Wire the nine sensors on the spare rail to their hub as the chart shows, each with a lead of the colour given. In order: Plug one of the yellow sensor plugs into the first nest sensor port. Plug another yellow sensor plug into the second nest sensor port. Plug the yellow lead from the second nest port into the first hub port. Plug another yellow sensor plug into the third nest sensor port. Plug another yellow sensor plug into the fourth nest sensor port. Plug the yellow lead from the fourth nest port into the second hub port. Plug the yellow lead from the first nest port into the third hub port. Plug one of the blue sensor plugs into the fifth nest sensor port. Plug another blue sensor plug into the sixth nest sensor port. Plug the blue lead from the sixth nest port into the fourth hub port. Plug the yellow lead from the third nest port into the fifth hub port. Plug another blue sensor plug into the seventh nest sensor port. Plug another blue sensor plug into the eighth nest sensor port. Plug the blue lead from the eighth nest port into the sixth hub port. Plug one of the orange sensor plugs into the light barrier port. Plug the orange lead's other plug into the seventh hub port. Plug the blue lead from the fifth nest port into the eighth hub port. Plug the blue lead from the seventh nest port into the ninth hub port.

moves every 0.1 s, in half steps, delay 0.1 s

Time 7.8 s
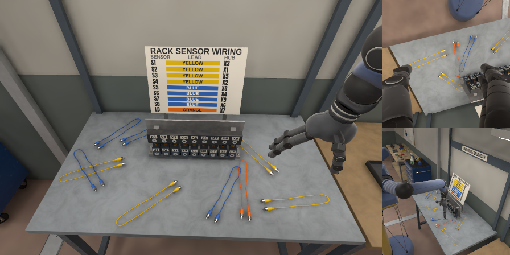C544 R583623349488599505406487533152t500408677i515590678m485590678e623505245

R501528485499516506500
R499530486499514506500
R495532487500514508500e518550479
R493534487500516508500e518558481
R489536488498516509500e517560486
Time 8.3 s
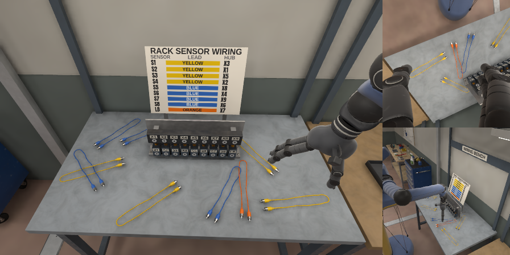C544 R583631346482598506413481545152t500408677i515590678m485590678e627515240

R484536492498514509500e515558492
R480538493498514509500e513560495
R476538495498514509500e513560495
R472540496498512509500e510560500
R468540497496512509500e509560504
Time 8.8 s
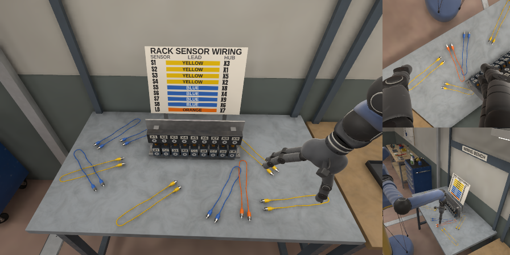C544 R579642345474596508422475557152t500408677i515590678m485590678e631531237

R465540500497512511500e507560504
R462538503497512511500e506560507
R458538504496512509500e503562514
R452538506496510509500e504558516
R449536508496508509500
